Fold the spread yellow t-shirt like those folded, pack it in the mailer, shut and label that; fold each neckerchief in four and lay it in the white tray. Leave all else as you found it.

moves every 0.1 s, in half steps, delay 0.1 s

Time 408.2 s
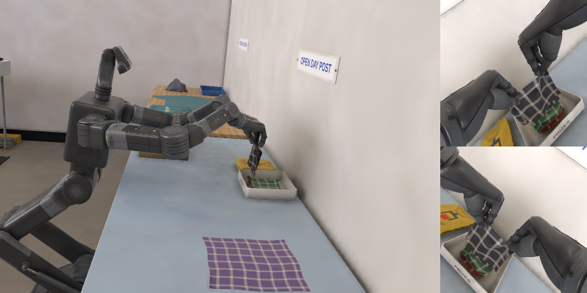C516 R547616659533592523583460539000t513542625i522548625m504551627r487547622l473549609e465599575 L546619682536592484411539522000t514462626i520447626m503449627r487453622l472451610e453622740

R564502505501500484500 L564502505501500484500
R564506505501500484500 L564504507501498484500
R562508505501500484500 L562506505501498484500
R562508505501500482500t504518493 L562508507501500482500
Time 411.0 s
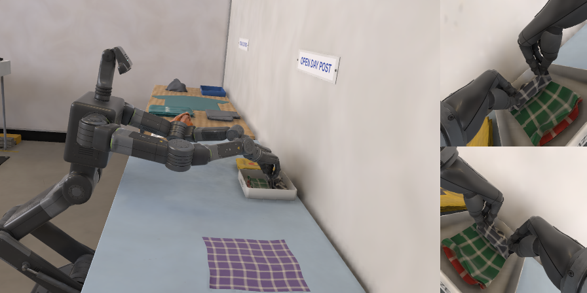C516 R564651660528593523585465538000t513542624i521550625m503551627r487547622l473549609e469614590 L562654684532593483409535522000t514462626i520447626m503449627r487453622l472451610e454631729

R464524497498500520500 L464524497498500520500
R466522497498500520500 L464524497498500520500
R472518498499500516500 L470518498499500516500
R478512498499500510500 L478512500499500510500
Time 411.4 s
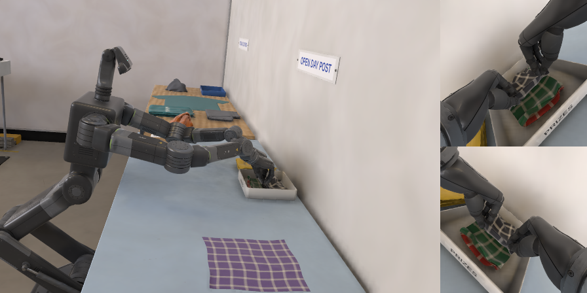C516 R557656660515596522589477539000t513543624i521550625m503551627r487547622l473549609e468616588 L555660683519597482405523521000t514462626i520447626m503449627r487453622l472451610e453633730

L488504501500500506500
hold
hold
hold
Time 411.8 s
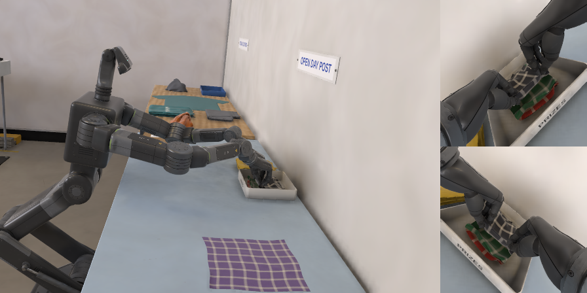C516 R555658659512597522590480539000t513543624i521550625m503551627r487547622l473549609e468616587 L553661683515597482404519521000t514462626i520447626m503449627r487453622l472451610e452633731

hold
hold
hold
L496496500
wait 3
R504486500500500498500 L506486502500500496500
R512474501500500494500 L512472503501500492500
R520458502501500490500 L522456502501500490500
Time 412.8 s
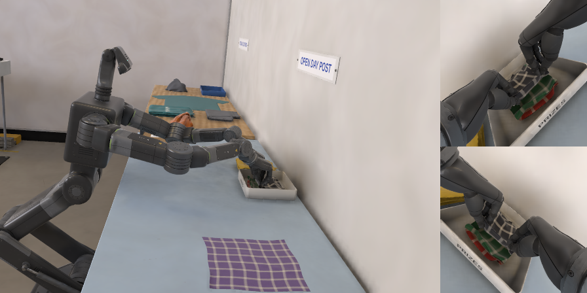C516 R555657659512597522590480539000t513543624i521550625m503551627r487547622l473549609e468616587 L553660683516597482404520521000t514462626i520447626m503449627r487453622l472451610e453633731

R524450502501500488500 L524450502501500488500
R526444502501500486500 L528444502499500486500
R526444504501500484500 L528444504501500484500
R528442502501500484500e505476518 L530444504501500484500
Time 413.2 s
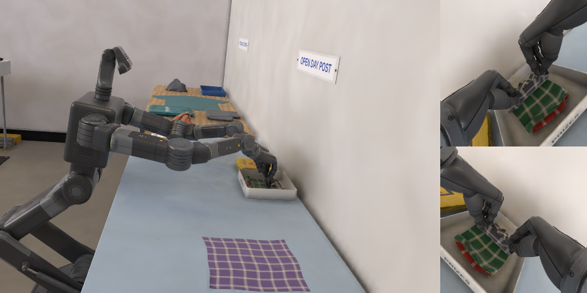C516 R561648660520595522588473538000t513543624i521550625m503551627r487547622l473549609e469613589 L559651683524596482406527521000t514462626i520447626m503449627r487453622l472451610e454629729

R528444502499500482500e504476520 L530442502501500482500
R526444502499500482500e503478518 L526442502501500482500
R522444502501500484500 L522442502501500482500
R514440501501500486500 L512440501501500486500
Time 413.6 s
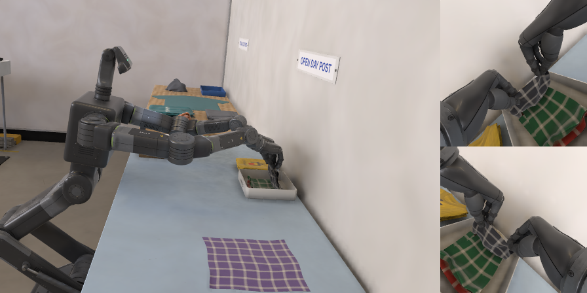C516 R567637661531592523584463538000t513542624i521550625m503551627r487547622l473549609e469608592 L565640684534592483410537521000t514462626i520447626m503449627r487453622l472451610e456623727

R502436500501500488500 L504436500501500488500
R490432499 L492430501
R482430497 L482428501e503470512
R476440498 L474440498
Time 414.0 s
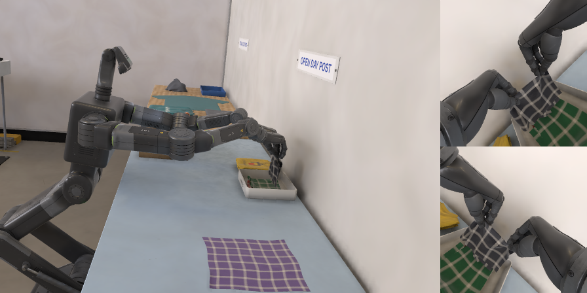C516 R569625661538590524581456538000t513542624i521549625m503551627r487547622l473549609e470604592 L567628684541590484413544522000t514462626i520447626m503449627r487453622l472451610e457619727

R470458498500500502500 L470458500500500502500
R460474497500500504500 L462476499500500506500
R450482496499500508500e493484467 L452482496499500508500
R438486495499500510500 L438488495499500508500
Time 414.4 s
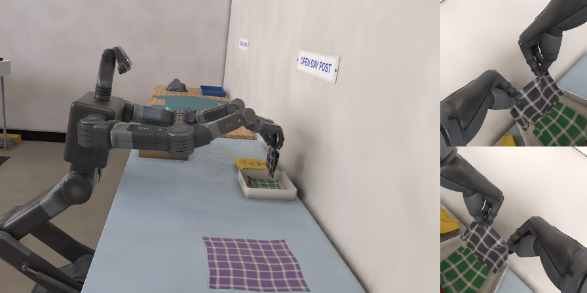C516 R564616660537590524582457538000t513542624i521549625m503551627r487547622l473549609e469600588 L562619684540590484412543522000t514462626i520447626m503449627r487453622l472451610e457616731

R432488495499500510500 L430490495499500508500
R428492494499500508500 L428494496499500510500
R428494494499500508500 L428494494497500510500
R430498495499498510500 L430498495497500510500
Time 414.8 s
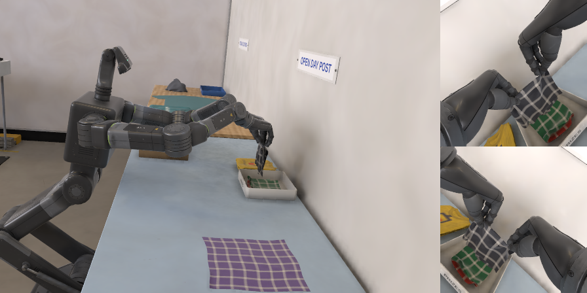C516 R551614659531592523584462538000t513542624i521550625m503551627r487547622l473549609e467598579 L549617682536592484410538521000t514462626i520447626m503449627r487453622l472451610e455619737

R434500495499498510500e487492467 L432500495499500510500
R434504495499500508500 L432504495499502510500e488508525
R432506495499500508500 L432506495499502508500
R434508495499500508500 L436510497499500508500
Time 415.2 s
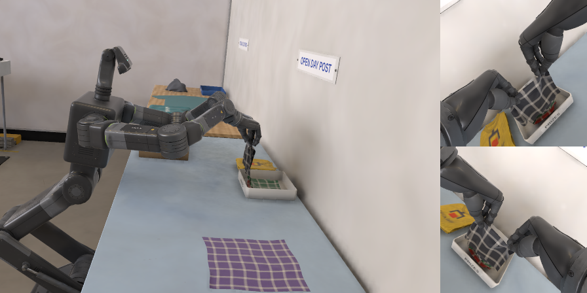C516 R538615658526594523586467538000t513542624i521550625m503551627r487547622l473549609e464597571 L536618681530594483408533521000t514462626i520447626m503449627r487453622l472451610e452622742

R440512495499500508500 L440512497499500508500
R446518496498500506500 L446518496
R454522496 L454522496500500504500
R460536497 L460536497
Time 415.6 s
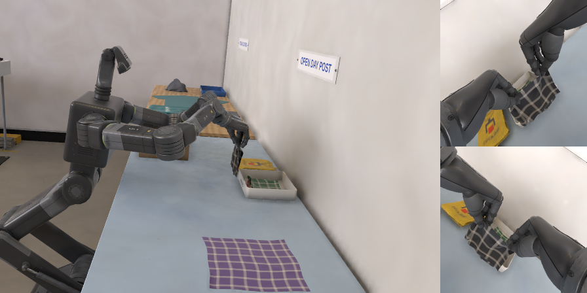C516 R526618657522595522588471538000t513543624i521550625m503551627r487547622l473549609e462598566 L524621680526595482407529521000t514462626i520447626m503449627r487453622l472451610e449626747

R466546497 L466546499500500500500
R474546498 L474546498
R482534499 L482534499
R490518499 L490516501
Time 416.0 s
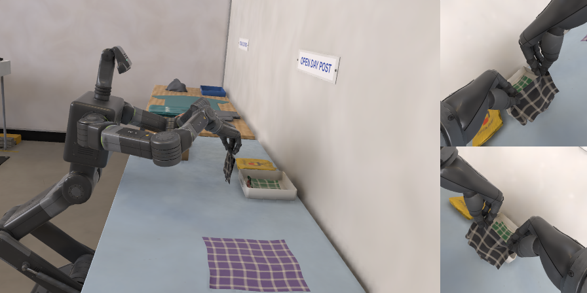C516 R519626656522595522588471538000t513543624i521550625m503551627r487547622l473549609e460602562 L517629679525595482406529520000t514462626i520447626m503449627r487453622l472451610e446632749

L496506502
hold
hold
hold
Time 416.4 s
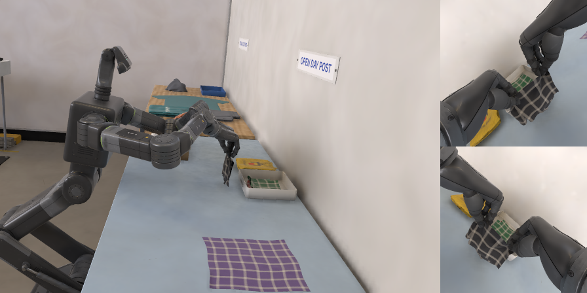C516 R518629656521595522588471538000t513543624i521550625m503551627r487547622l473549609e460603562 L516632679525595482406529520000t514462626i520447626m503449627r487453622l472451610e444634750

hold
hold
hold
hold
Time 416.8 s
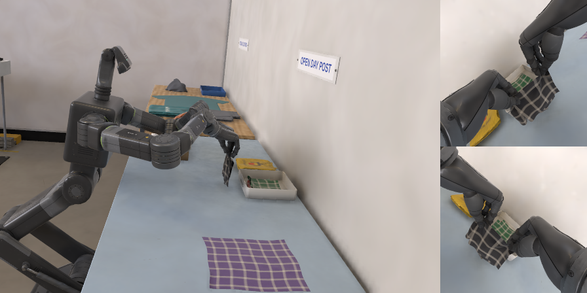C516 R518629656521595522588471539000t513543624i521550625m503551627r487547622l473549609e460603562 L516632679525595482406529520000t514462626i520447626m503449627r487453622l472451610e444634750

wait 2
R494508500 L494506500
R492520499e497506492 L492518499
R488532499 L488532501
R484536499 L484538501
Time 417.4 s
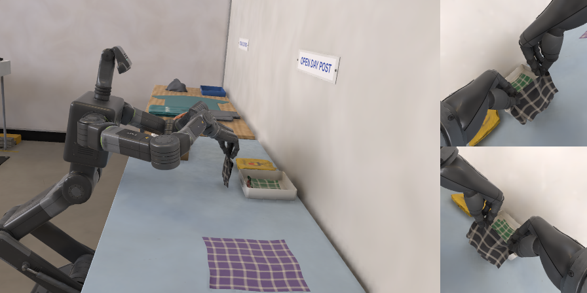C516 R517631656521595522588471539000t513543624i521550625m503551627r487547622l473549609e460604561 L515634679525595482406529520000t514462626i520447626m503449627r487453622l472451610e444635750

R480542498500500498500 L478544500500502498500e481522515
R478544502 L476548500
R478542504 L475554506
R505490510 L501498510498500500500
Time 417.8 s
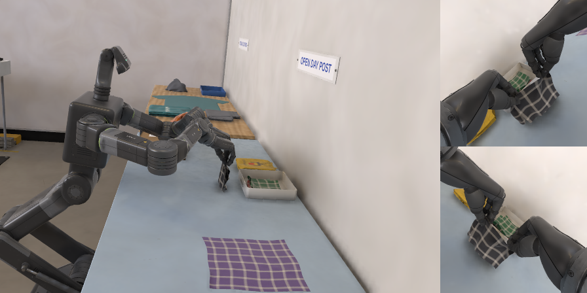C516 R514639654522595522588470538000t513543624i521550625m503551627r487547622l473549609e459608559 L513639677527595483407531522000t514462626i520447626m503449627r487453622l472451610e441638753

hold
L499500508
hold
hold
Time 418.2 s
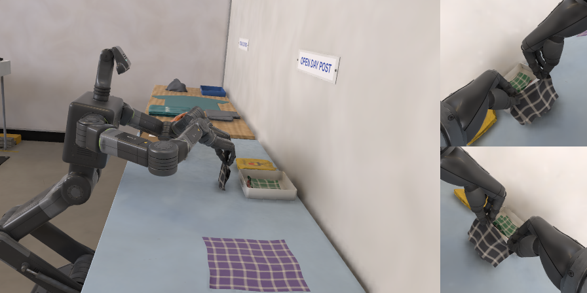C516 R515638655522595522587470539000t513543624i521550625m503551627r487547622l473549609e459608560 L513638678528594482408532521000t514462626i520447626m503449627r487453622l472451610e441638753

R500496504 L500500504500500500500
Le504488504
Le503480508
hold
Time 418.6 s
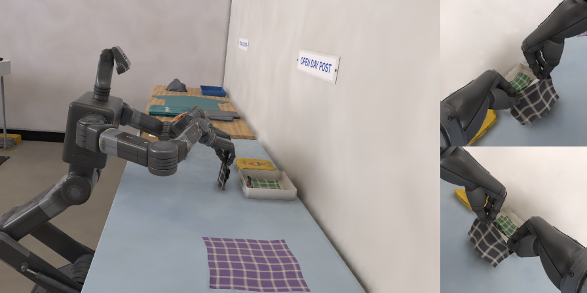C516 R514638655522595522587470539000t513542624i521550625m503551627r487547622l473549609e459608560 L513638678529594482408532521000t514462626i520447626m503449627r487453622l472451610e441638753

L498496500
hold
hold
hold
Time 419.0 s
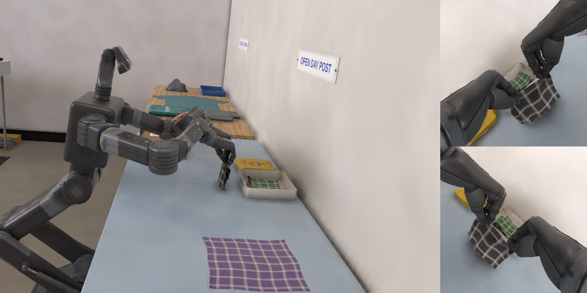C516 R515638656522595522587471539000t513543624i521550625m503551627r487547622l473549609e459608560 L513638679528594482408532521000t514462626i520447626m503449627r487453622l472451610e441636754

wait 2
L498498500
hold
Rt504513495i499492497m501496497r500503500l499503501 Lt502480493i500511496m501505497r500497500l500497500
Rt503500498i500504500m500505498r500511501l498510501 Lt501495497i501499499m500495498r500492500l499492501
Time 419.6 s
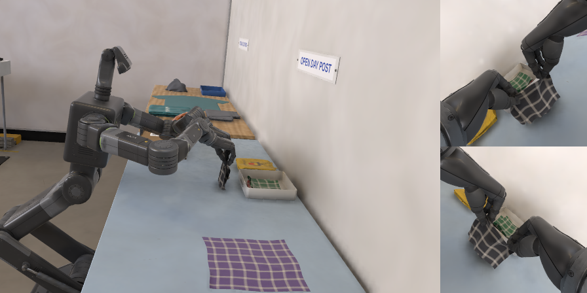C516 R515638655522595522587470539000t513543624i521550625m503551627r487547622l473549609e459608560 L513638678528594482408532521000t514462626i520447626m503449627r487453622l472451610e441635754

Rt502487500i499509499m501511498r500515501l500516501 Lt501509498i500494498m500490498r500483500l499481501
Rt502484501i499517501m500512499r500516500l500517500 Lt500513498i500485500m500487499r500487500l500486500
Rt501485501i499516500m500512500l501510499 Lt500514499i500485499m500488500r501492499
Rt500493500i500509500m500507500l501505499 Lt500507500i500491500m500493500r500494500l501495499
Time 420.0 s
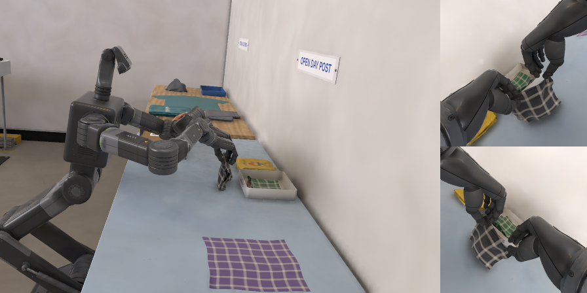C516 R515638655522595522587471539012t515533624i521559625m504561625r487562622l472564610e459608560 L513638678528594482408532521013t515468624i521441625m504439625r487438622l471435610e441635754

Rt500498500 Lt500502500i500498500m500498500r500495500
Ri500499500 Lt500499500
Ri500499500l500501500
hold
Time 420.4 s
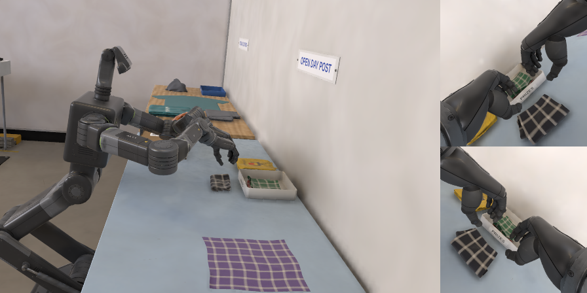C516 R515638655522595522587471539027t515526625i521568625m504568625r487567622l473569609e459608560 L513638678528594482408532521027t515474624i521432625m504433625r487432622l472430609e441635754

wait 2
R494508500 L492510499
R486522499500500502500 L486526499500500502500
R478540498500500504500 L478546500500500504500
R472550500500500506500 L472560500499500508500
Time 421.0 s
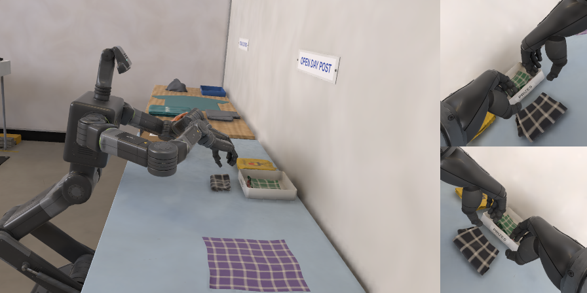C516 R513641655521595522588471539027t515526625i521567625m504568625r487567622l473570609e458609559 L512641678528594482407531521026t515473624i521432625m504433625r488432622l472430609e441637754

R470556502499500508500 L464574501499500510500
R509480509498500498500 L500498506498500500500
hold
hold
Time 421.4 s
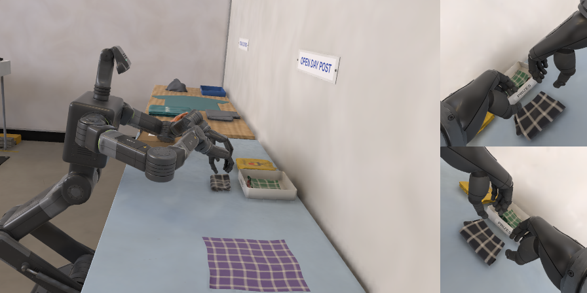C516 R512643654521595522588472538027t515526625i521567625m504568625r487567622l473570609e458613559 L511641678529594482408532521026t515474624i521432625m504433625r488432622l472430609e439638755

Rm500499500
hold
R498498504 L500498504500500500500e504494500
Le504486504
L500498504e503480508
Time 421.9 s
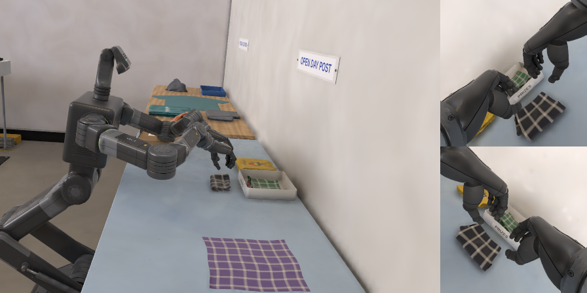C516 R512643655521595522588472539026t515526625i521567625m504567625r487568622l473570609e458611560 L511641678529594482408532521026t515474624i521432625m504433625r488432622l472430609e440638755

Le501482508
hold
hold
hold
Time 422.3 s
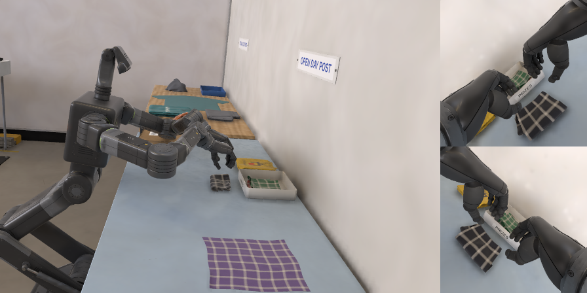C516 R512642655521595521588472539026t515526625i521567625m504567625r487568622l473570609e458611559 L511641678529594482408532521026t515474624i521432625m504433625r488432622l472430609e440634757

hold
L498498500e502490504
Le505466516
Le506442527
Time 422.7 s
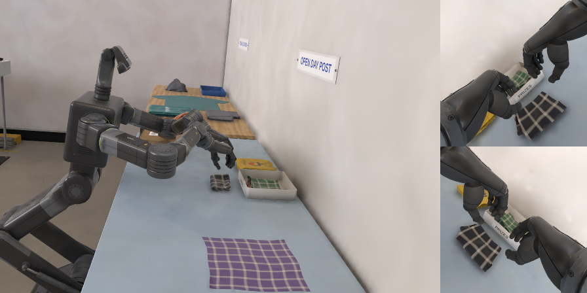C516 R512642655521595521588472539026t515526625i521567625m504567625r487568622l473570609e458611559 L511641678529594482408532521026t515474624i521432625m504433625r488432622l472430609e440634757

Le504432528
Le502430524
Le502430520
Le503432514
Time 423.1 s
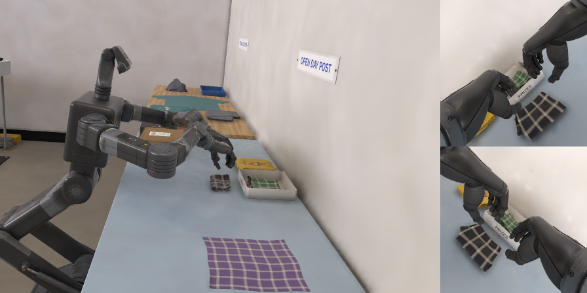C516 R512642655521595521588472539026t515526625i521567625m504567625r487568622l473570609e458611559 L511641678529594482408532521026t515474624i521432625m504433625r488432622l472430609e441621762

Le501430512
Le502430506
L498498502e500446504
hold
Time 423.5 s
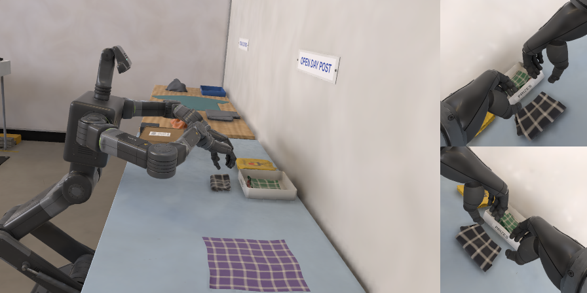C516 R512642655521595521588472539026t515526625i521567625m504567625r487568622l473570609e458611559 L511641678529594482408532521026t515474624i521432625m504433625r488432622l472430609e441607764

hold
hold
R505508508502500502500 L506508506500500502500
R515518517502500504500 L511520515500500506500
